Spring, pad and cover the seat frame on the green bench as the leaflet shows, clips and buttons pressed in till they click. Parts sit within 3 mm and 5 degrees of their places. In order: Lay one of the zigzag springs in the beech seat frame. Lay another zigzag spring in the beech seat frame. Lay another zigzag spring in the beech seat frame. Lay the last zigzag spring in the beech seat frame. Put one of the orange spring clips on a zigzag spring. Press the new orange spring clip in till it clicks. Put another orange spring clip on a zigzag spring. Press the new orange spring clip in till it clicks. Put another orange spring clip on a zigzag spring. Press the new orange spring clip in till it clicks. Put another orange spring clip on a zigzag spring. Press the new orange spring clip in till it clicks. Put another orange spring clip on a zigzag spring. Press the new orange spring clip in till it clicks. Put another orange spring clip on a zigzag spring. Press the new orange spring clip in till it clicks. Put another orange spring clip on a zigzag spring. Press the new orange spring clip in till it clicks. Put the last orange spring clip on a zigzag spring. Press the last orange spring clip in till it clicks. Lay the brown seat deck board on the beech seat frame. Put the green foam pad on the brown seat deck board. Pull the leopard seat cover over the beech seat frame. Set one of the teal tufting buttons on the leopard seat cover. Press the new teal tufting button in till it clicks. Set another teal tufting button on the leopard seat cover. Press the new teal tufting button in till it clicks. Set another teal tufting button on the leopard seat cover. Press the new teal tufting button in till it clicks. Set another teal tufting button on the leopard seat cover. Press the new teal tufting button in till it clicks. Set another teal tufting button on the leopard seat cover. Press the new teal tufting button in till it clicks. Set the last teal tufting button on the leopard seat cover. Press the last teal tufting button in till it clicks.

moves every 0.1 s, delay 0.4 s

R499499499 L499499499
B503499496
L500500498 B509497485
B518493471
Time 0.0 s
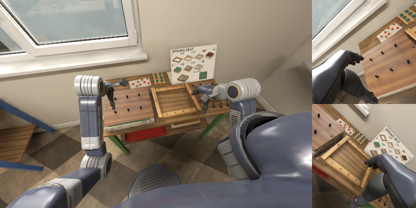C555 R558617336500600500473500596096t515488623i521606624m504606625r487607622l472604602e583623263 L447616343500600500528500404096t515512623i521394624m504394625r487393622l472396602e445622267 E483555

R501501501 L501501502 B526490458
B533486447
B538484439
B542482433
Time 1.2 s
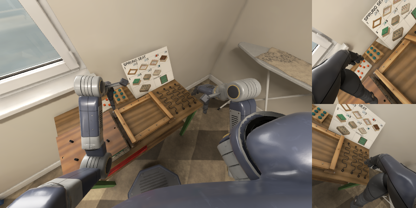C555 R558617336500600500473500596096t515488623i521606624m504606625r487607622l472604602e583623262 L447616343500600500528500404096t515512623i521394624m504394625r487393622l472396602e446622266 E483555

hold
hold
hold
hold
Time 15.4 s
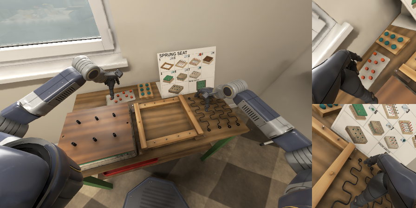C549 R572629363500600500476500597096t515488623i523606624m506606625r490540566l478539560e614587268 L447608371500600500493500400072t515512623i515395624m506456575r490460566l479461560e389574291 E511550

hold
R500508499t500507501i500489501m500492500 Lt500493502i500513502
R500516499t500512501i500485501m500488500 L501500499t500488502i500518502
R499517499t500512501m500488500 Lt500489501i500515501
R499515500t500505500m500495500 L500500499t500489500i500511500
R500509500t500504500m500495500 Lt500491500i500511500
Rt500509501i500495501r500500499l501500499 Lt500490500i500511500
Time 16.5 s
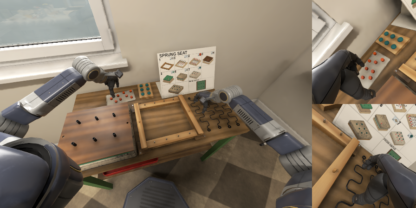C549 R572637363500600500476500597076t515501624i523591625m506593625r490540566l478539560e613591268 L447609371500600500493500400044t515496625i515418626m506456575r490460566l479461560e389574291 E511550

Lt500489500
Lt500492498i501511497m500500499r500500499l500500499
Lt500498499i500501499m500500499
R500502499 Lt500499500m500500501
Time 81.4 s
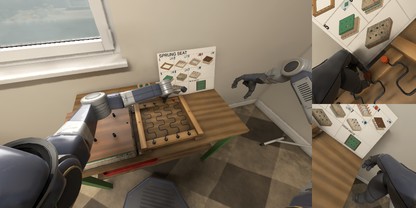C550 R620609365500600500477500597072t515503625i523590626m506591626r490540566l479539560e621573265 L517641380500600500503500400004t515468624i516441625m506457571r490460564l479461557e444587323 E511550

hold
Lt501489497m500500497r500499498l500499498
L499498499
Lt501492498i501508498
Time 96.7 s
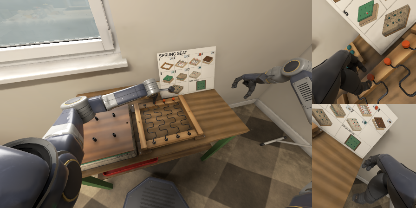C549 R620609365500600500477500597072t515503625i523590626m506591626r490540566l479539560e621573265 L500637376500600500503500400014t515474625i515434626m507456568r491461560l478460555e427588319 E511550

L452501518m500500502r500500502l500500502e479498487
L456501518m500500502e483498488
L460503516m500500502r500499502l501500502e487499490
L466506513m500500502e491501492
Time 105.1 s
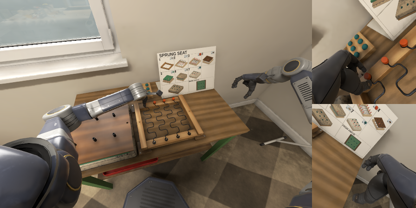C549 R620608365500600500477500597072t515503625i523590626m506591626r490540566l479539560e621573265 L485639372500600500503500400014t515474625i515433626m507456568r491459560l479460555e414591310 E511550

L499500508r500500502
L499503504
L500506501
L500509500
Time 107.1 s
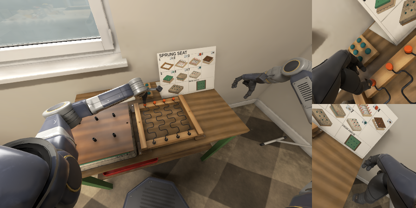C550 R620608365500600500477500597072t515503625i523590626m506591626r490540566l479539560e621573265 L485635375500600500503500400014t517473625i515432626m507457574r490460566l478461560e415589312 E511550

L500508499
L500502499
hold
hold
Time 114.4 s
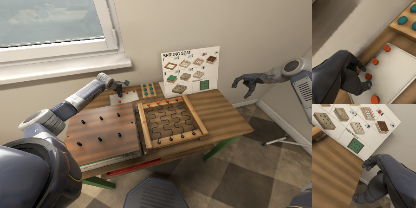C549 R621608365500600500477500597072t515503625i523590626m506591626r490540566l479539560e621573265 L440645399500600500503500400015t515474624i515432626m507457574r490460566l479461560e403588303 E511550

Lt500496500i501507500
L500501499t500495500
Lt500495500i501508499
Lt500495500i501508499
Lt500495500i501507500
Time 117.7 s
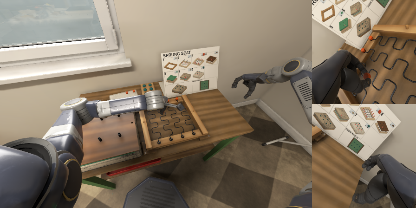C549 R620608365500600500477500597072t515503625i523590626m506591626r490540566l479539560e621573265 L515631347500600500470500405005t516468624i516441625m507455563r490457556l478458551e426589318 E511550

L540499471500505500500e542499503
L538501473500505499500e538499500
L533504477500504499500
L525508482500503500500
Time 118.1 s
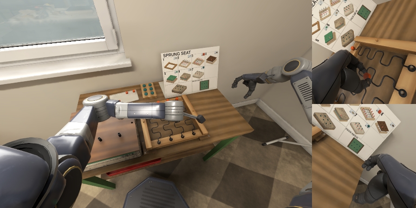C549 R620608365500600500477500597072t515503625i523590626m506591626r490540566l479539560e621573265 L534631334500600500462500407005t516468624i516441625m507455563r490457556l478458551e444589323 E511550

L517512487500502500500
L510512492
L505511495
hold
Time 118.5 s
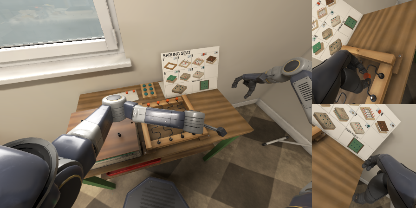C549 R620608365500600500477500597072t515503625i523590626m506591626r490540566l479539560e621573265 L549632324500600500457500410005t516468624i516441625m507455563r490457556l478458551e461589323 E511550

L499501499
hold
hold
hold
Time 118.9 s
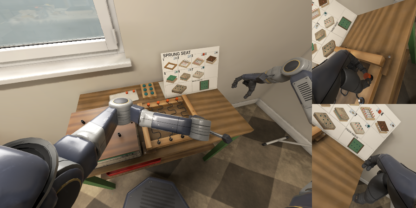C549 R620608365500600500477500597072t515503625i523590626m506591626r490540566l479539560e621573265 L555637320500600500455500411005t516468624i516441625m507455563r490457556l478458551e467591320 E511550

hold
hold
L498499500
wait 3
L499500499
L500501500
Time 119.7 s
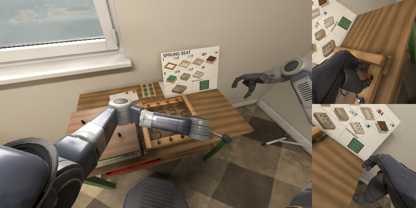C549 R620608365500600500477500597072t515503625i523590626m506591626r490540566l479539560e621573265 L554637320500600500455500411005t516468624i516441625m507455563r490457556l478458551e467591320 E511550

L500502500
L499503499
L498504499
L499504499
L499503499
L499503499
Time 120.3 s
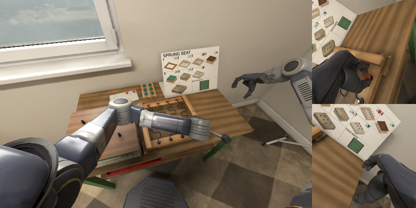C549 R620608365500600500477500597072t515503625i523590626m506591626r490540566l479539560e621573265 L554638320500600500455500411005t516468624i516441625m507455563r490457556l478458551e467592320 E511550

hold
hold
hold
L499501499t501495498i501505498
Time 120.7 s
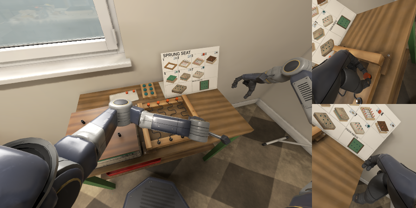C549 R620608365500600500477500597072t515503625i523590626m506591626r490540566l479539560e621573265 L554640320500600500455500411005t516468624i516441625m507455563r490457556l478458551e467593320 E511550

Lt500501500i500501500
Lt500501500i500498500
L499500499t500503500i499497500
L499499499t500504500i499497500
L499496499t500505500i500494500m500500502r500501502l500501501e501495502
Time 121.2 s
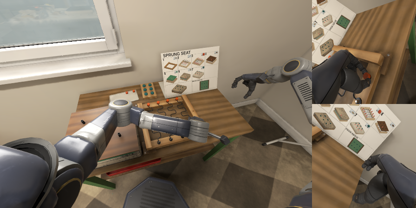C549 R620608365500600500477500597072t515503625i523590626m506591626r490540566l479539560e621573265 L554640320500600500455500411006t516468624i516440625m507455563r490457556l478458551e467593320 E511550

L499492499t500502500i500495500m500503504r501503503l501503503
L499489500m500501507r500502506l500501504
L501489502m499500506r500501504l500501503
L502491504m499500503r500500503l501501505
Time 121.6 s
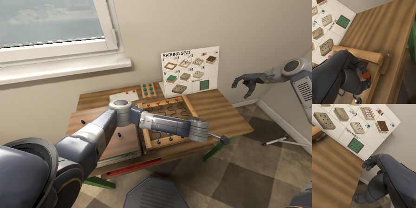C549 R620608365500600500477500597072t515503625i523590626m506591626r490540566l479539560e621573265 L554640320500600500455500411011t516472624i515437626m507455563r490457556l478458551e467593319 E511550

L503494507m500500502r500500502
L504497510m500500502r500500502l501500504
L502500508m500500502r500500502l500500502
L501503504m500500502r500500502
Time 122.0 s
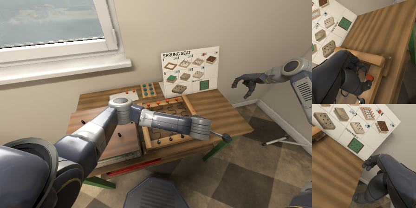C549 R620609365500600500477500597072t515503625i523590626m506591626r490540566l479539560e621573265 L555636321500600500455500411014t516473624i515432626m506457570r490460561l478460555e467591321 E511550

L500506501m500500502r500500502
L499509499m500499502
L498511499
L498515499t500501501e499504499
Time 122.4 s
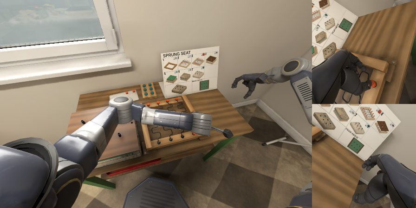C549 R620609365500600500477500597072t515503625i523590626m506591626r490540566l479539560e620573265 L557636324500600500455500411014t516473624i515432626m506457572r490460564l479461559e468590321 E511550

L498518500t500501501
L498521501
L497522500t501502502
L497521500
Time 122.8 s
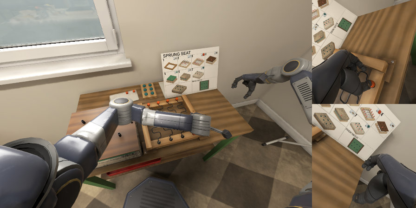C549 R620608365500600500477500597072t515503625i523590626m506591626r490540566l479539560e621573266 L557638325501600500455500411013t515473623i515432626m506457574r490460566l479461560e468591321 E511550

L497513500t501502502
L497505500
L497498499t501503502
L496493496
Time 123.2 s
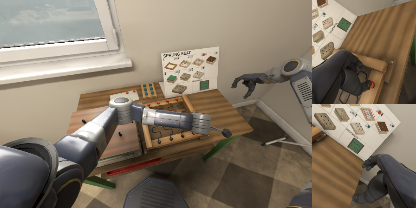C549 R621608366500600500477500597072t515503625i523590626m506591626r490540566l479539560e621573267 L558638326501600499454499411013t514473623i515432626m506456574r490460566l479461560e469591322 E511550

L495492491
L493495488t500499499e498497501
L494501489
L496505493t499499499
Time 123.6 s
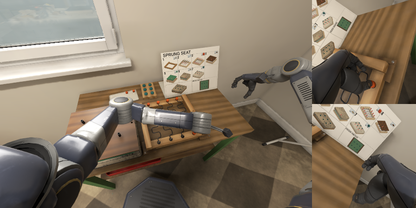C550 R620608365500600500477500597072t515503625i523590626m506591626r490540566l479539560e620573265 L557637324499600499455498411015t516474625i515432626m506456574r490460566l479461560e468590320 E511550

L498511496
L499513498
L499508499
hold
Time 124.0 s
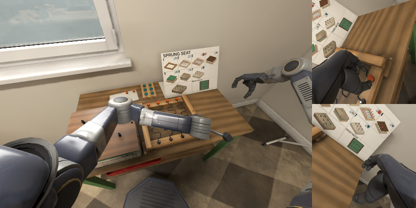C549 R620608365500600500477500597072t515503625i523590626m506591626r490540566l479539560e621573265 L555636321500600500455500411015t516474625i515432626m506456574r490460566l479461560e467590321 E511550

hold
Lt500495500i500505500
Lt500494500
Lt500494500i500506500
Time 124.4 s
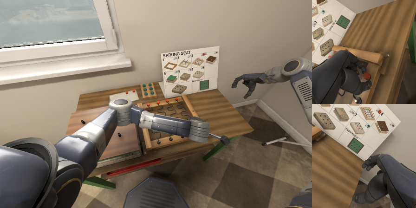C549 R620608365500600500477500597072t515503625i523590626m506591626r490540566l479539560e621573265 L554640320500600500455500411015t515474625i515432626m506456574r490460566l479461560e467592320 E511550

Lt500494500i500506500
Lt500494500i500506500
Lt500497499i500504499
Lt501493497i502508497m500500498r500500499l500499499
Lt501489496i502512496m500500497r500500497l501500497
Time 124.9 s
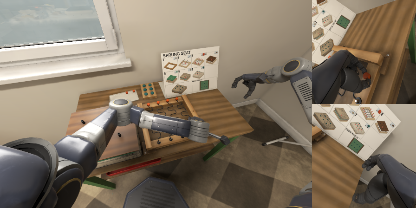C549 R620608365500600500477500597072t515503625i523590626m506591626r490540566l479539560e621573265 L554640320500600500455500411007t515469625i515437626m506456574r490460566l479461560e467592320 E511550

Lt501488496i502512496m500500497l501499497
L499498499t501487496i502512496m500500497r500500497
L499497499m500500497r500500497l501500498
L499496499m500500497l500500498
L499496499m500500497r500500497l500500498
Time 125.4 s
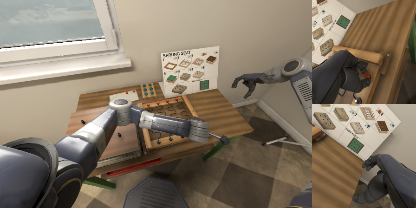C549 R620608365500600500477500597072t515503625i523590626m506591626r490540566l479539560e621573265 L554640320500600500455500411004t515467624i516439626m506456572r490460564l479461558e467592320 E511550

hold
Lm500500497r500499497l500499498
hold
Lm500500497l500499498
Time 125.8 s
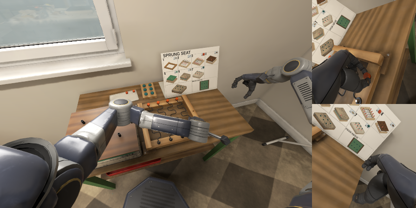C549 R620608365500600500477500597072t515503625i523590626m506591626r490540566l479539560e620573265 L554640320500600500455500411004t515467624i516439626m506456569r490460561l479460555e467592320 E511550

Lt501491497i501509497
L499499499t500497499i500503499m500500501l500500501
L499500499t500501500i500499500r500500501
Lt500502500i500498500
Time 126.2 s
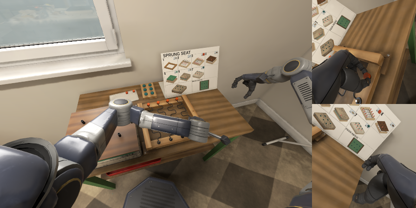C549 R620608365500600500477500597072t515503625i523590626m506591626r490540566l479539560e621573265 L554640320500600500455500411004t515467624i516439626m507456565r490459558l479459553e467592320 E511550

Lt500503500i500497500
L499495500t500504500i500496500
L497490501t500504500i499496500m500500502r500500502l501501502
L490484506t500503500r500502503l501502503
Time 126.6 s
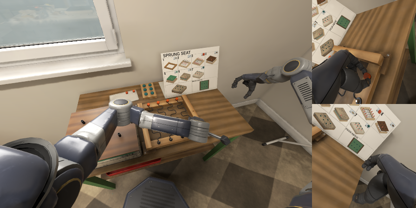C549 R620608365500600500477500597072t515503625i523590626m506591626r490540566l479539560e621573265 L554640320500600500455500411006t515468624i516438626m507456565r490459558l478459553e467592320 E511550

L480482514m500500502r500501506e480491508
L469488522500501500500m500500502l500501503e466494507
L461496528500502500500m500500502e455498503
L457499530500502500500m500500502l500500502e451500499
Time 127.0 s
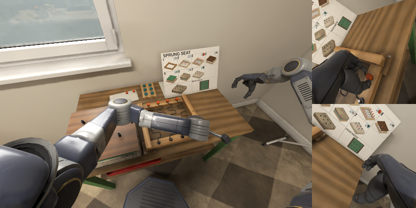C549 R620608365500600500477500597072t515503625i523590626m506591626r490540566l479539560e620573265 L554637321500600500455500411013t515473625i515433626m507456567r490459560l479460554e467592320 E511550

L457499530500502500500m500500502r500499501e452499496
L458500530m500500502l500500501e454498493
L458499530500501500500m500500502e457497490
L458499530500502500500m499500502e459496488
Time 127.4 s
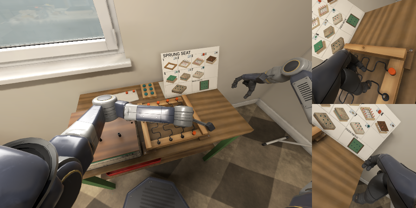C549 R620608365500600500477500597072t515503625i523590626m506591626r490540566l479539560e620573265 L542633330500600500454500411014t515473624i515433626m507456569r490460565l479462558e452589323 E511550

L457499531500502500500m499500502e462494487
L457500531500502500500m500500502e466494486
L458500530m500500502e470495485
L458499530500501500500e474493486
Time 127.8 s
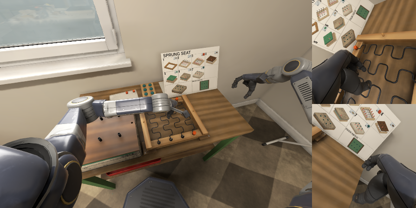C549 R620608365500600500477500597072t515503625i523590626m506591626r490540566l479539560e621573265 L521633346500600500451500413014t515473624i515432626m507456572r491460565l479461559e431589320 E511550

L458499530500502500500e477493487
L458499530e480494488
L458499530500501500500e484493490
L457499529501502500500e486494490
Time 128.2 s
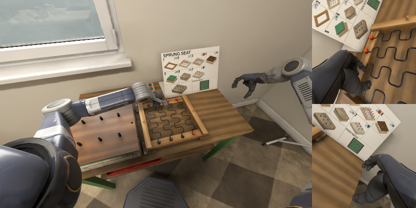C549 R620608365500600500477500597072t515503625i523590626m506591626r490540566l479539560e621573265 L503633360500600500449500414014t515473624i515432626m506457574r491460566l479461559e415586314 E511550

L456500526501502500500e488496490
L454500519
L452499512500502500500
L453500506
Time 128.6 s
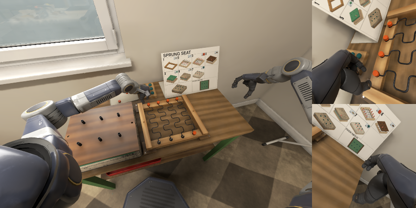C549 R620608365500600500477500597072t515503625i523590626m506591626r490540566l479539560e621573265 L484632374500600500447500415014t515473624i515432626m506457574r491460566l479461559e406583308 E511550

L456502503500502501500e488501485
L462506501e491501488
L468508501500501500500e494504489
L473510501e496506490
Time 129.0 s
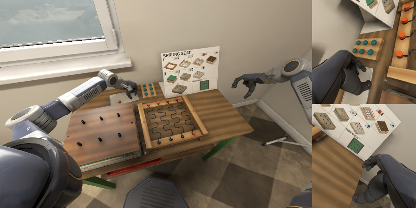C549 R620608365500600500477500597072t515503625i523590626m506591626r490540566l479539560e621573265 L467633382500600500445500417014t515473624i515432626m506457574r491460566l479461559e399582302 E511550

L476510500e498506493
L480508500500501500500e499505495
L485506500
L492503499
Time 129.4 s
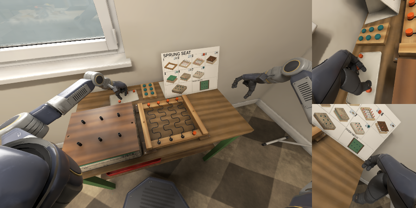C549 R621608365500600500477500597072t515503625i523590626m506591626r490540566l479539560e621573265 L449635384500600500443500418014t515473624i515432626m506457574r491460566l479461559e395583296 E511550

hold
hold
hold
hold
